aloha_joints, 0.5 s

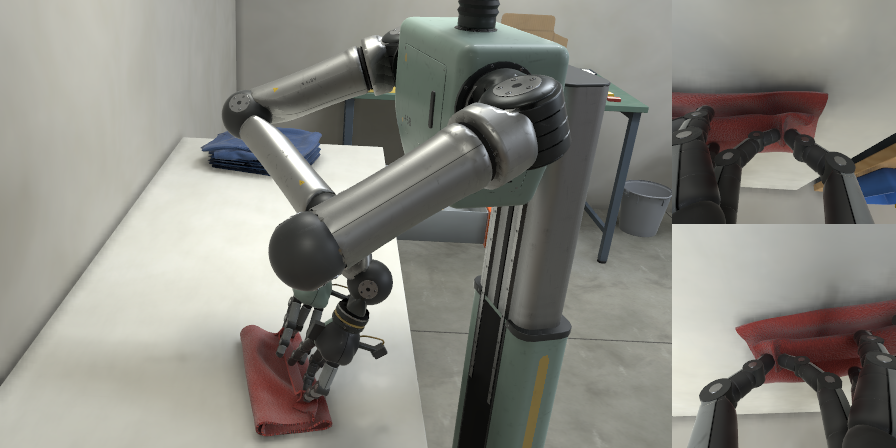R joints 71 13 -127 121 -77 -58 122, 334 -99 848, 41 -3 -91, 9 100 1, 2, tips 0 -20 143, 23 83 143, 0 0 144, -23 83 143. L joints 69 16 -125 123 -77 -62 109, 331 99 851, 41 -1 -91, 7 100 2, 2, tips 0 9 144, 23 -83 143, 0 -11 145, -23 -83 143. Torso joints 859. Base. Camera 548 1070 1625, -23 -88 -41, -97 23 5
[1.206, 0.286, -2.173, 2.143, -1.338, -1.079, 1.896, 0.02, 0.000, 0.009, 0.144, 0.023, -0.083, 0.143, 0.000, -0.011, 0.145, -0.023, -0.083, 0.143, 1.244, 0.222, -2.216, 2.114, -1.345, -1.020, 2.123, 0.02, 0.000, -0.020, 0.143, 0.023, 0.083, 0.143, 0.000, 0.000, 0.144, -0.023, 0.083, 0.143, 0.859, 0.000, 0.000, 0.000]

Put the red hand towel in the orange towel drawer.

[1.228, 0.313, -2.193, 2.170, -1.312, -1.083, 1.879, 0.28, 0.000, 0.027, 0.145, 0.023, -0.104, 0.128, 0.000, -0.026, 0.147, -0.023, -0.102, 0.130, 1.264, 0.263, -2.225, 2.141, -1.309, -1.026, 2.072, 0.28, 0.000, -0.027, 0.145, 0.023, 0.102, 0.130, 0.000, 0.026, 0.146, -0.023, 0.102, 0.129, 0.859, 0.000, 0.000, 0.000]
